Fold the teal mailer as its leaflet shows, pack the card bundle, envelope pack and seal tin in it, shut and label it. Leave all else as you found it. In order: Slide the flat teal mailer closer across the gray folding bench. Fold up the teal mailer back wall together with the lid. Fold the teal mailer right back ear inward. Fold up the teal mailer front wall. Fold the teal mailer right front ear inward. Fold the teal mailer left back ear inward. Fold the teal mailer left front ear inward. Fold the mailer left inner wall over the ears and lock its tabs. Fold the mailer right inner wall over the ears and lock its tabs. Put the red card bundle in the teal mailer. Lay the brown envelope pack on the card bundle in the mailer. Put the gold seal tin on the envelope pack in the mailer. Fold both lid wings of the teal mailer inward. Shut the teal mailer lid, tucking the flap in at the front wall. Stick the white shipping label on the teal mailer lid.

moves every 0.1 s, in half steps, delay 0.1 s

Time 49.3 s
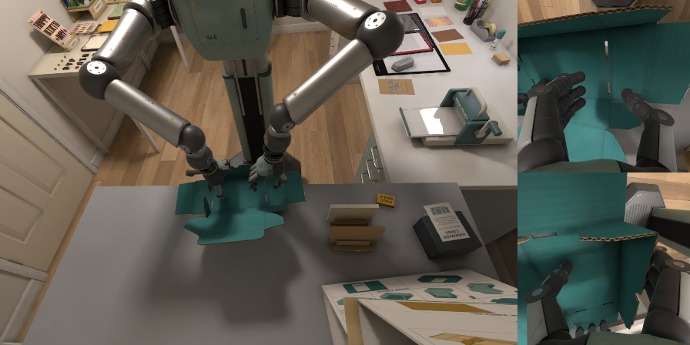C556 R445705378507597523495478597098t500442645i523558646m500558646r477558646e385598396 L487698368474596495596525486054t500537645i523465646m500465647r477464646e560587395

R499508504i500499501 L562472504485534544500e621526592
Rt500495500 L558482493482536540500e589534578
L550492479478536535500e556530555
L536508461476536525500
Rt500496500 L524524447475534518500
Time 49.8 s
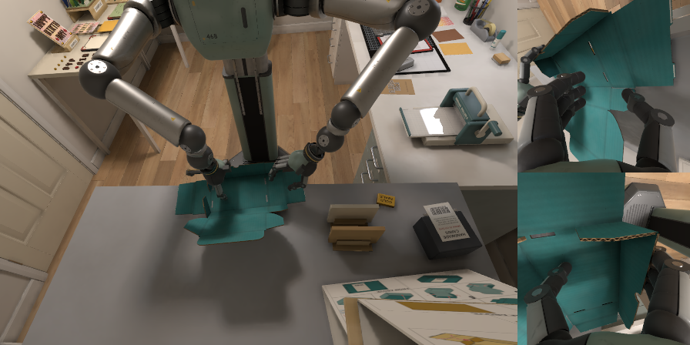C556 R445705379507597523495478597100t500441645i523558647m500558646r477558646e385598396 L503693366439579495571551451055t500537645i523465646m500465647r477464646e589592416

L507538440480524513500
Ri500499500 L495544443487514508500
L491536454491508503500
Rt500495500 L493526469496504501500
L494512485
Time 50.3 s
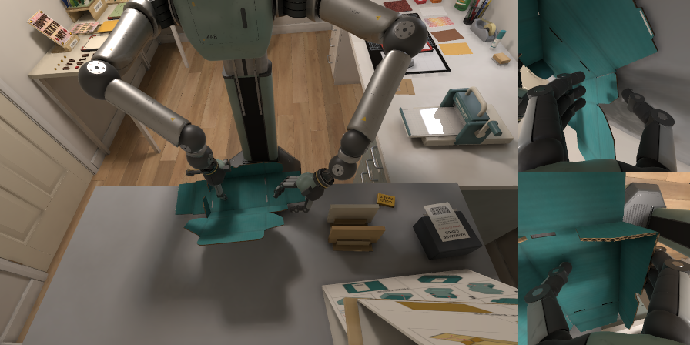C556 R445705378507597522495478597100t500441645i523558647m500558646r477558647e384597396 L504702351432573496556549433055t500537645i523465646m500465647r477464646e582600410

hold
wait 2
L498500500
Rt500495499
R497512504
R497516504 L496498501500500502500
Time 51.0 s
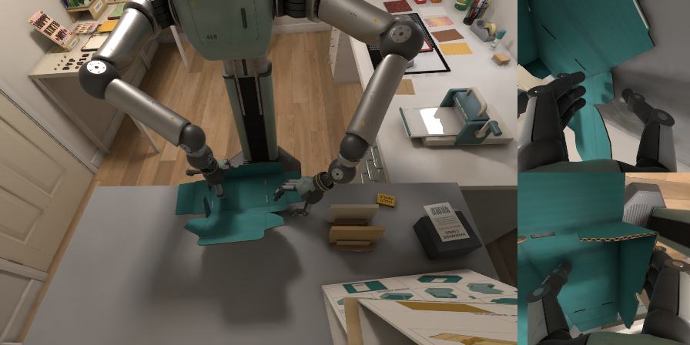C556 R445705379507597522495478597100t500441645i523558647m500558646r477558647e384597396 L503703350432573496556549433055t500537645i523465646m500465647r477464646e580601409

R497518504t500494499 L488496502498500510500
R497522504 L477490503499500520500
R497524504 L472484514498500524500
R497524504 L469478528498500524500
L467472542499500518500
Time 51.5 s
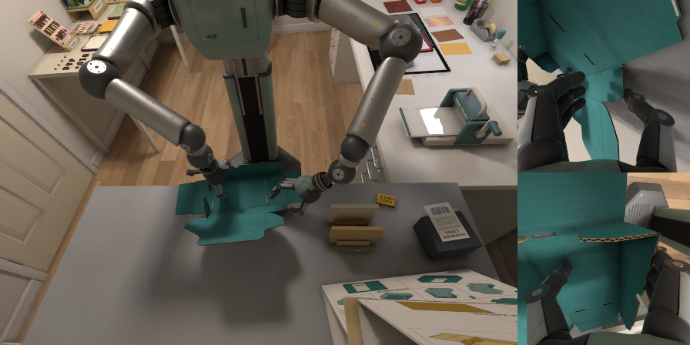C556 R445705378507598520495480598099t500442645i523558647m500558646r477558646e384598396 L499701351423564495549554432055t500537645i523465646m500465647r477464646e582605411

Rt500492499 L465470553e521490519
Rt500491499 L456472550
Rt500490500i500498500 L442478536
L433488516t500498499
Rt500490500 L430502493
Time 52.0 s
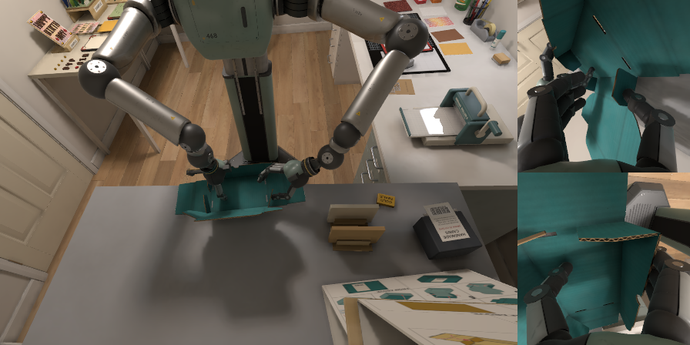C556 R445706378507598520495481598098t500442644i523558647m500558646r477558647e384598396 L488694363418558495545558432056t500539645i523465646m500465647r477464646e586604415

L435514478t500497499
Rt500489499 L448522472t500498500
L465524474
Rt500488499 L482516483
Ri500500499 L495504491t500500501
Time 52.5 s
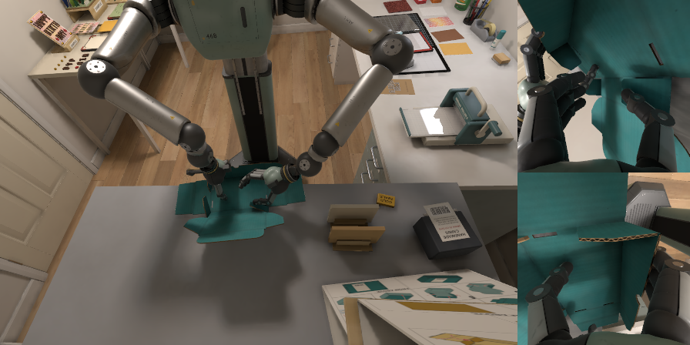C556 R445705378508598519495481598098t500443645i523557647m500558646r477558647e384598396 L473698359418557495545558432053t500536644i523465646m500465647r477464646e576609407

Rt500487498 L501492494t500501501
L506474499
Rt500486497i500501500 L512454504e521468509
Ri500501501 L519442521t500501500e533460519
L526436544502498500500t500501500e551462538
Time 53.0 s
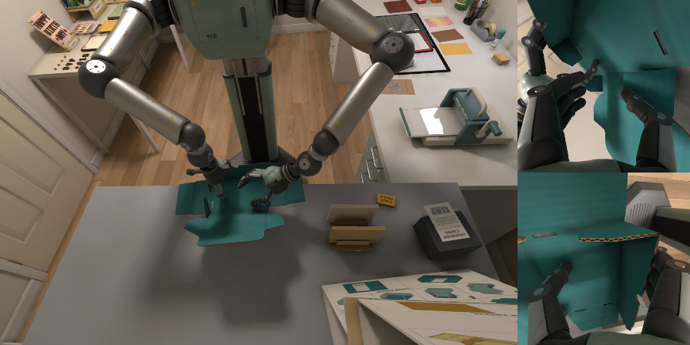C556 R445705378508598519495481598098t500442645i523557646m500558646r477558647e384598396 L473693358418557495545558432054t500536645i523465646m500465647r477464646e577606407

Rt500486498 L530448567510490502500e562476556
L534466582518478503500e566486571
Rt500485497 L539482591525468506500e566494583
L540492595531460507500
L538500595535458507500
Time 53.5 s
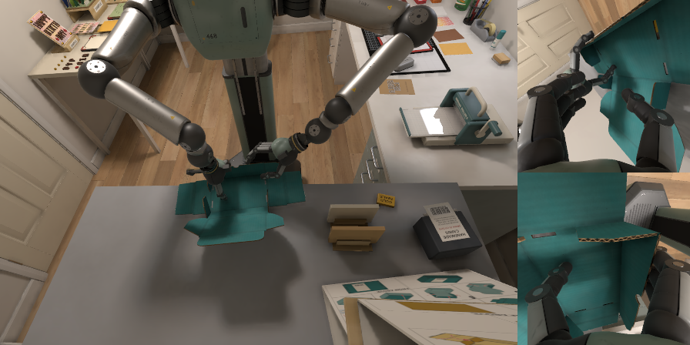C556 R445705378508598519495481598099t500441645i523559647m500558646r477558647e384598396 L482681377418556488553566447054t500537645i523465646m500465647r477464646e594600424

L535506590533458507500
L529522573530464505500
L520542552522474503500
Rt500486498 L511556518514484502500
L501562480
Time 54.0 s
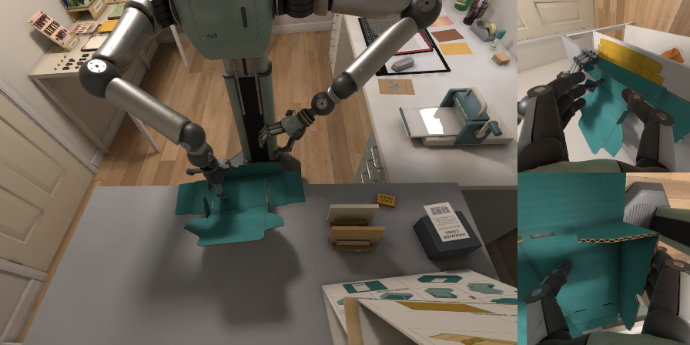C556 R445706379507598520495481598100t500440645i523559647m500558646r477558647e384598396 L492685399422557475561579489054t500537645i523465646m500465647r477464646e605602445

L491550452502498500500
L484526433e472512443
L474510431e469506441
L459500439
Rt500489498 L442498457
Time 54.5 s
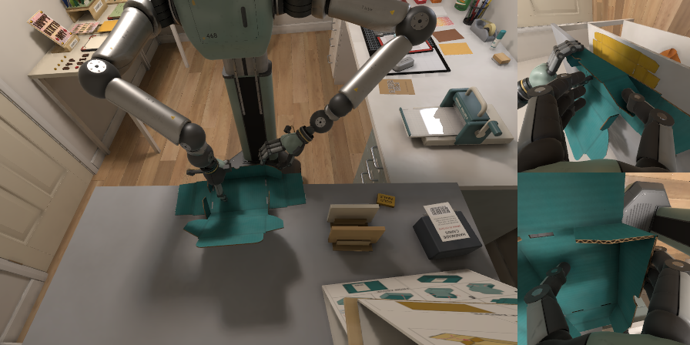C556 R446705378508598519495481598102t500438645i523558647m500558646r477558647e384598396 L489696387422557474561579493055t500537645i523465646m500465647r477464646e598607433

Rt500490498 L430500479
L431500501
Rt500491498 L438502523
Rt500492498 L451502531e477514476
L470500526t500500499
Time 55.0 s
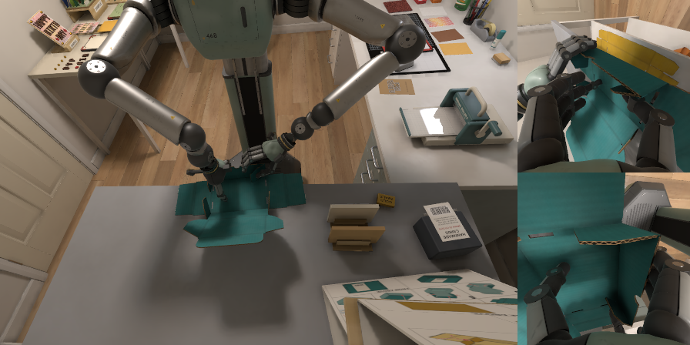C556 R446706378508598519495481598103t500438645i523558647m500558646r477558647e384598396 L473696383422558474561579493055t500538645i523465646m500465647r477464646e589612421

Rt500493499 L485500516
Rt500494499 L493498509t500499499
Rt500495500i500498500 L497486504t500498500
Rt500496500 L504468501
Ri500497500 L509454507t500497500
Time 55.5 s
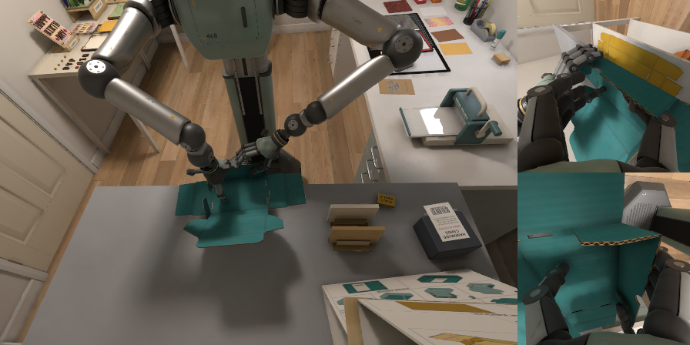C556 R446706378508598519495482598104t500437644i523560646m500559646r477559646e384598396 L469695386422557474561579492057t500539644i523465646m500465647r477464646e588612419

Rt500496501 L512446524t500497500
Rt500497501 L509452534500500500500
Ri500498501 L505468535t500499500
Rt500498500 L502482525t500501500
Rt500498500 L500494510
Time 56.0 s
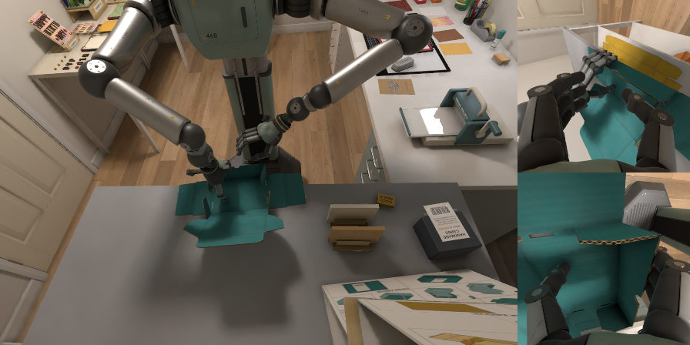C556 R446706378508598519495481598102t500439645i523558646m500558646r477558646e384598396 L471682393422557474561579493053t500536645i523465646m500465647r477464646e594607426

hold
Rt500498500
hold
Rt500499501
hold
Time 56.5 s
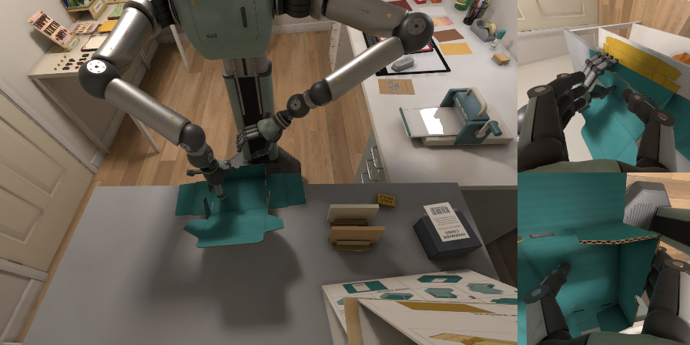C556 R446706378508598519495481598101t500439644i523558647m500558646r477558647e384598396 L472682394422557474561579493054t500537645i523465646m500465647r477464646e595607427

L496502497
hold
Rt500500501
hold
hold
Rt500503500i500499500m500496500r500497500 L511500506503494505500t500497500i500503500m500503500r500503500
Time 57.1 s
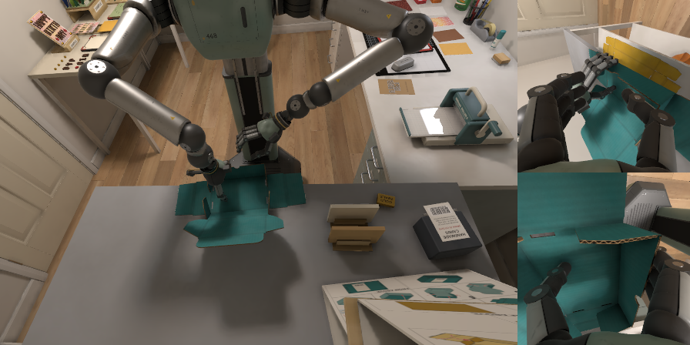C556 R446706378508598519495481598101t500440645i523558647m500558646r477558647e384598396 L471682394422557474561579493054t500537645i523465646m500465647r477464646e594607426

Rt500505500i500500501m500494500r500495500 L524502514505486509500t500494500i500506500m500507500r500506500
Ri500501500r500495500 L542506527508478515500t500490500i500510500m500510500r500510500
Rt500505501m500500501r500495500 L558512533511472522500t500488500i500511500m500511500r500512500
Rr500500501 L570526531509472524500t500494499i500503499m500503499r500503499
Rt500505501r500501500 L571540525507478523500t500500501i500500501m500501500r500501500
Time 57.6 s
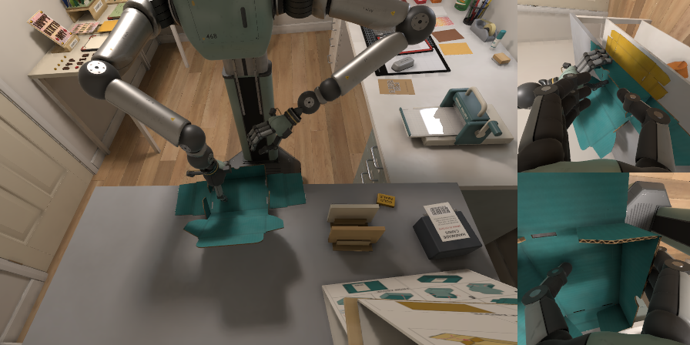C556 R446706377508598519495481598097t500441644i523559647m500556647r477554646e384598396 L484685400421547462547588510034t500527645i523475646m500475646r477475646e603609444

Rt500511502i500495500m500492500r500494500 L571556515505486523500t500499500i500501500m500502500r500501500
Rt500521501i500490501m500486500r500488500 L568570508501494522500i500500501m500500501r500500501
Rt500530500i500485501m500482500r500483500 L562578505497496520500t500489497i500506499m500505499r500505499
Rt500527500i500490501m500488500r500489500 L552582504497496518500t500499500i500501500m500501500r500501500
Rt500522500i500493500m500490500r500490500 L535586499495498517500t500499500i500501500
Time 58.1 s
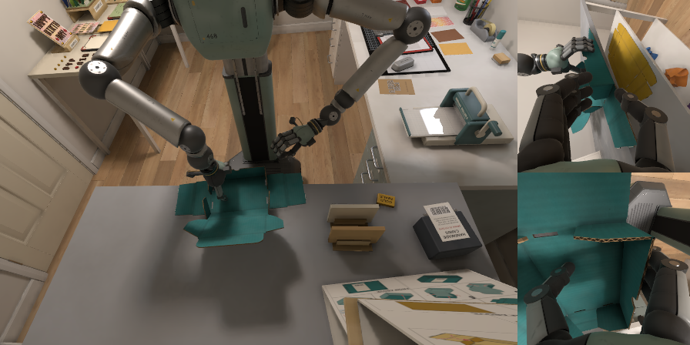C556 R446706377508598519494481598078t500450644i523548647m500546647r477546647e384598396 L501702403416533457530594514029t500523644i523476646m500477646r477476646e604613449

Rt500509500i500498499m500494499r500494500 L519594495493498517500t500494498i500504499m500505499r500504499
Rt500501501m500495500 L507594491493498517500t500501501i500501500m500501500r500501500
Rt500503500i500496499m500491499r500491499 L503588490492498515500t500498500i500502500m500501500r500501500
Rt500501501i500497500m500493500r500492500 L501564494495498509500t500494499i500504500m500503500r500503500
Rt500499501i500499500m500494500r500494500 L501542496497498506500t500502501i500500501m500499501r500500501
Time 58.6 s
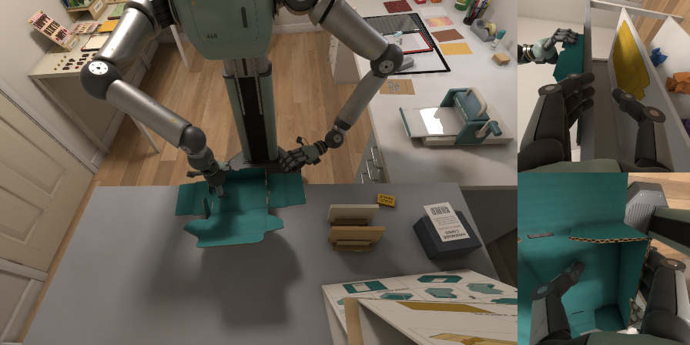C556 R446706378508597521494479598064t500461644i523544647m500543646r477543646e385598396 L505725401412516455514599508025t500522644i523478646m500479646r477478646e591638445

Rt500498501m500495500 L501520496
Rm500496500r500496500 Li500498500
Rt500498501i500501500 Lm500499500
Rt500497501 L498500500500500500500
hold
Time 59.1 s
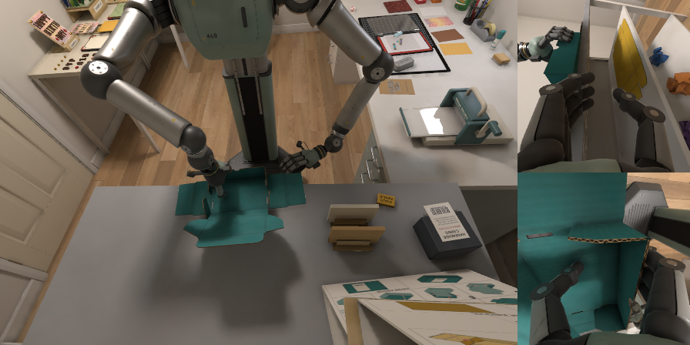C556 R446706378508597521494479598065t500460644i523544647m500542647r477542646e385598396 L505729401412514454512599507027t500523645i523478646m500478647r477478647e587644446

Rm500497500
Rt500497501i500501500r500497500
Rt500496501m500499500r500499500 L499500494
Rt500494501m500502500r500502500 L498500484e494500487
Rt500493501i500502500m500504500r500504500 L496498471
Rt500492501 L496498461
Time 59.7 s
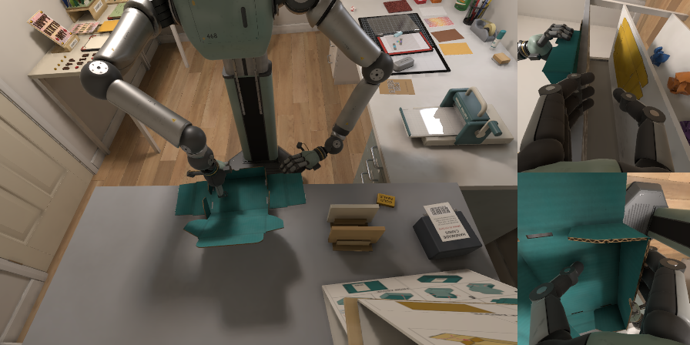C556 R446706378508597521494479598066t500460644i523545647m500544647r477544646e385598396 L505729399412514454512599507027t500523645i523478646m500478647r477478647e586645445

Rt500490501i500501500m500502500r500502500 L495498457
Rt500489502m500501500r500501500 L497498457
Rt500487502 L497498467
Rt500486502 L497498479
Rt500485501m500499500r500499500 L497500491
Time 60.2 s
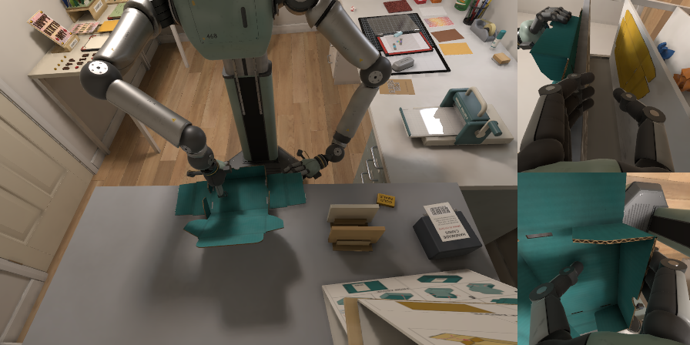C556 R446706378508597521494479598070t500459644i523546647m500547647r477547646e385598396 L505728388412514454512599507027t500524645i523478646m500478647r477478647e584645442

R495518505t500484501 L498500498
Rt500483501
Rt500482500
Rt500481500 L498498500
R495518503508502501500t500480500 L498488500
R495518503508504501500t500484500 L500476500500502500500
R497520504506508499500t500495501i500498500m500498500r500498500 L502460498500506500500
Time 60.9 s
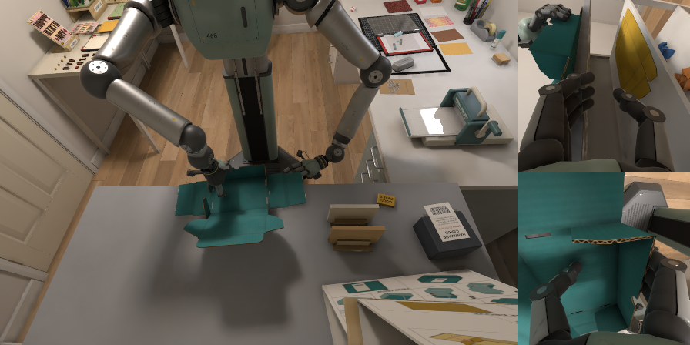C556 R446706379507597522495479598071t500457645i523546647m500546647r477546646e385598396 L505727387412514454512599507027t500524645i523478646m500478647r477478647e584645441

R498520502506510499500t500501500i500496500m500496500r500496500 L504442499500512498500
L504434499500520498500e534434477
R497518506508506501500t500502500i500494500m500493500r500492500 L507428497498528498500m500499500e530428474
Rt500500501 L503428496501536496500e525424471
Rt500498501i500496500m500495500r500494500 L496426497501542492500m500497500e521422471
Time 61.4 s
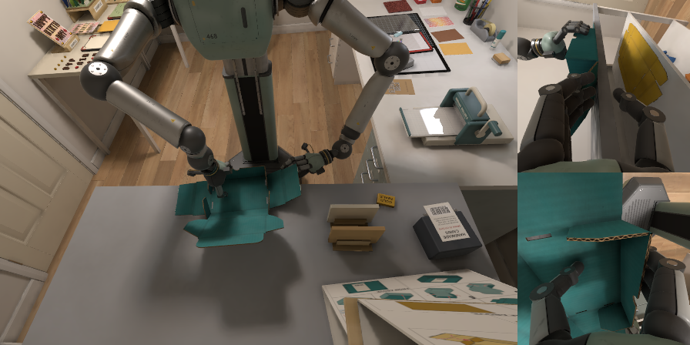C556 R446706378509597521501479598066t500461644i523543647m500544647r477546646e384599396 L506713387407515467514599505026t500524645i523478646m500480646r477478647e592630437

Rt500497501i500498500 L488430498502544488500e517428478
Rm500497500 L483430495500542484500m500496501e512430477
Rt500497501i500499500r500496500 L476438484501534482500e501440470
L468448473499526478500r500499500e491450464
Rt500496501m500498500 L459460463500516476500m500501500e485464463
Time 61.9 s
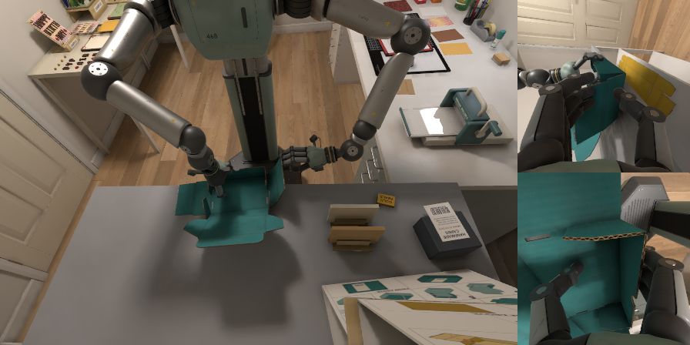C556 R446706378509597521501478598065t500460644i523542647m500543647r477544646e384599396 L503695385404526501526596499028t500524645i523478646m500477647r477479647e596611430

L452468456498508473500m500501500r500498500e480470460
L448482460499498469500
L447494465499488467500r500497500
L457512475499484469500r500497501
L472526486500484476500
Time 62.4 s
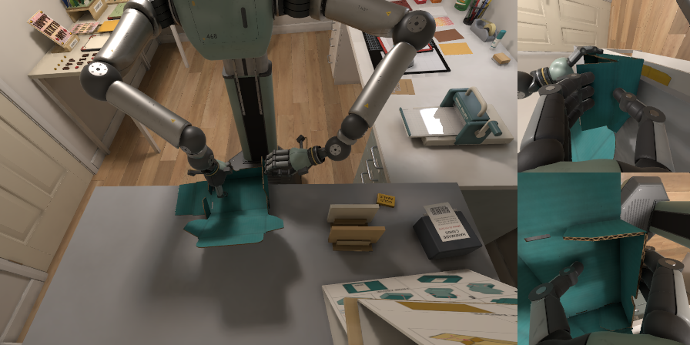C556 R446706378509597522501478598066t500460643i523542647m500543647r477544647e384599396 L491689375414550504550586498028t500524645i523478646m500478647r477479646e592602421

Rr500497500 L485532492500488488500
L495534495
L498528498r500501500
L500518500500500500500m500502499r500502500
L500512502m500504499
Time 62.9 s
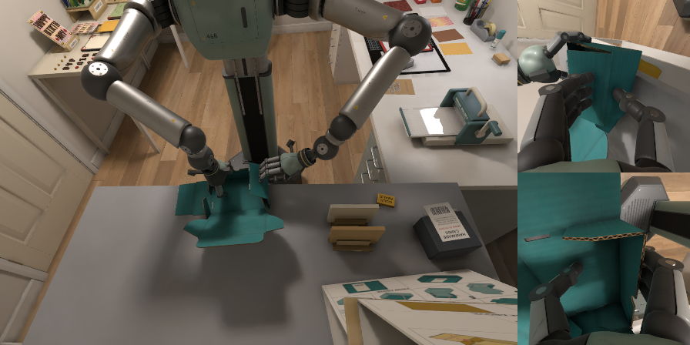C556 R446706378509597521501478598066t500459643i523542647m500543647r477544647e385599396 L488696372419559497559581502031t500524645i523478646m500475647r477475647e589604418

Lr500504499
L500504502502500500500i500502500m500505499r500505499
Lr500506499
Li500503500m500506499r500506499
Rt500496502i500501500m500499500
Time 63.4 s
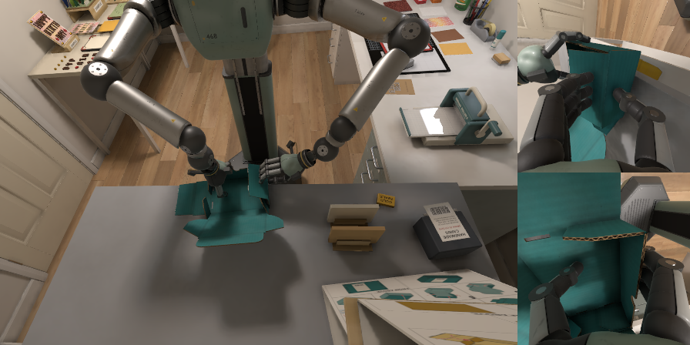C556 R446706378509597521501478598066t500459643i523542647m500543647r477544647e385599396 L488696372419558497558581502030t500524645i523477647m500476647r477475647e589605418

Rt500492503i500508501m500506501r500505501 Lm500505499r500506499
Rt500474504i500520502m500516502r500515502
Rt500467502i500526500m500529500r500528500 Lm500505498r500506498
Rt500465500i500526498m500523499r500524499 Lr500506498
R493524503506500499500t500460493r500514498 L500506500r500506498
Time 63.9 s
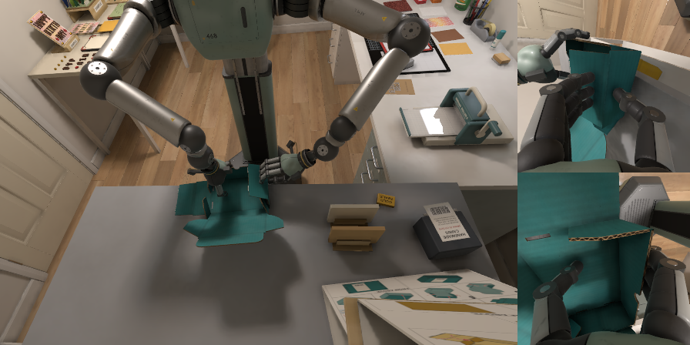C556 R446705378509597521501479598082t500457648i523558649m500557649r477557649e384599396 L488696372419558497558581502027t500524645i523478647m500478647r477477647e589605418

Rt500459489m500508498r500508498
R495530495t500459488 Lm500502500r500504499
Rt500460487 Lm500501500
Rt500464488 Lm500501501
Rt500471487 Lm500500501
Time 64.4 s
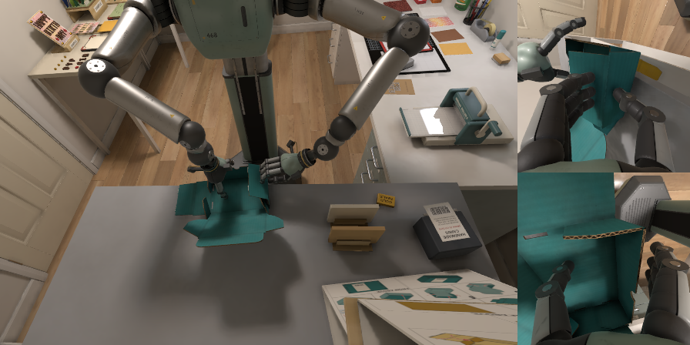C556 R447705379509598519501481598118t500439649i523574646m500574646r477575646e383598396 L488696373419558497558581502026t500524645i523478647m500480646r477479646e589605418

hold
Rt500489494 Lr500503500
Rt500496498 Li500500499m500501500
Rt500502502 Li500499500m500501500
R493508503t500507504
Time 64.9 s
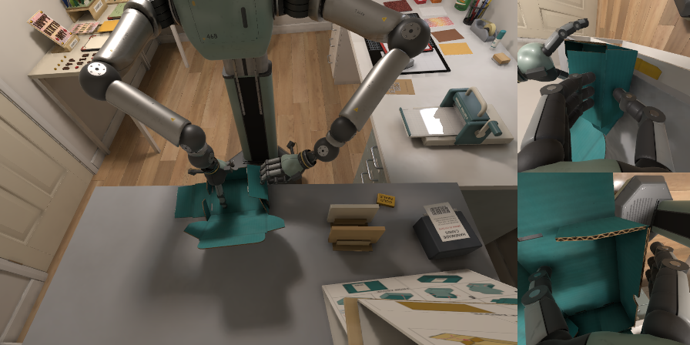C556 R447707378509598519501481598126t500411637i523574646m500574646r477575646e384599396 L488697372419558497558581502027t500524645i523479647m500479647r477478646e589605418

R493502503508498501500t500509506
R491494503506496501500t500512507
R493484505504496501500t500513507
R495472505500496500500t500513506
R497460504496498499500t500507504 Lm500500499
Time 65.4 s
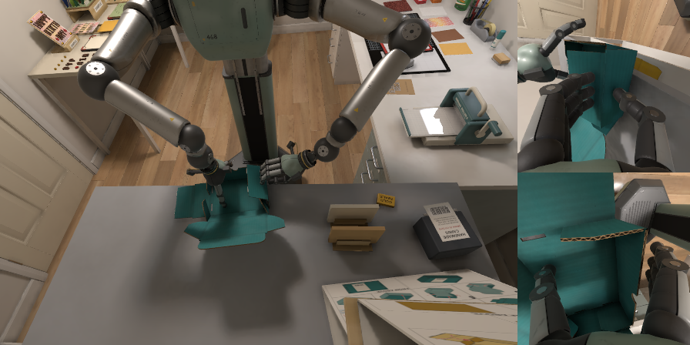C556 R446705378508598520499480598126t500419642i523574646m500574646r477575646e383598396 L488697372419558497558581502027t500524645i523478647m500479647r477478647e589605419

R496444501490502498500t500501501
R494434497484510498500e466454509 Lm500499500
R493434491486526496500t500498499e461462514
R492442487493544493500 Le495502493
R488458484502560488500
